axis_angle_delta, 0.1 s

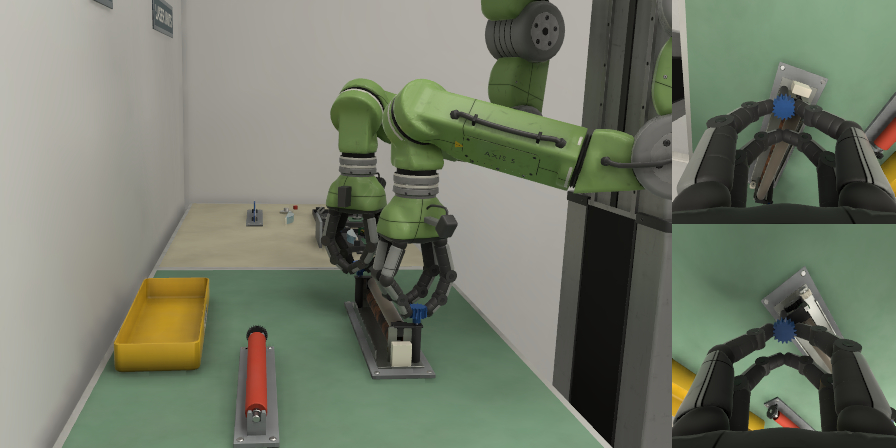R 304 -130 85, 0 0 -100, -78 62 0, 17, tips 19 -16 147, 18 18 146, -18 5 142, -18 -6 142. L 270 83 85, 0 0 -100, 98 22 0, 17, tips 19 16 145, 18 -17 146, -18 -6 142, -18 4 142. Base. Camera 544 993 377, -18 -96 -19, -98 18 2

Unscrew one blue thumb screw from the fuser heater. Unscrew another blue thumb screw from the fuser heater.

right position: -0.9 0.3 0.1; rotation: 0.00 0.00 1.00 29.5; gripper: 0.2; thumb: 0.0 1.8 -0.8; index: 0.0 -2.5 -1.1; middle: 0.0 -1.2 -0.6; ring: 0.0 1.2 -0.6
left position: 0.8 0.5 0.1; rotation: 0.00 0.00 1.00 30.0; gripper: 0.2; thumb: 0.0 -2.6 -1.3; index: 0.0 3.7 -2.2; middle: 0.0 2.4 -1.5; ring: 0.0 -2.4 -1.5
base: 0.0 0.0 0.0
